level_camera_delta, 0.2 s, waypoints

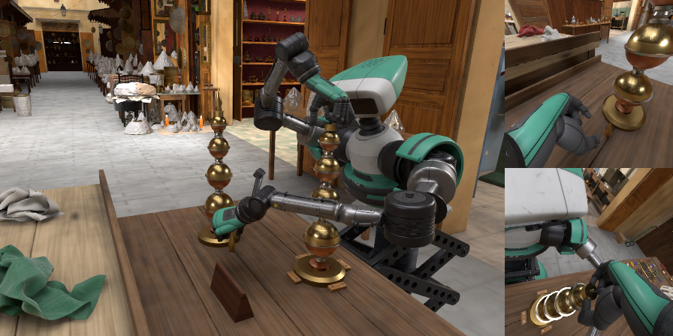R 196 174 923, 0 100 -1, 94 0 -35, 15, tips 17 25 107, 17 67 108, 6 43 74, -10 40 66, -22 39 60. L -58 488 992, 6 82 57, 100 0 -9, 21, tips 15 -21 125, 15 -72 125, 6 -43 74, -10 -40 66, -21 -39 60. Base. Camera 578, 1 29 96, 100 -2 0

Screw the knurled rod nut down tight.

R499500501501506500497t500499500i501494500m500500500r500500500l500500500 L500500500t500500500i500501500m499500500r500500499l500500500 B500500500
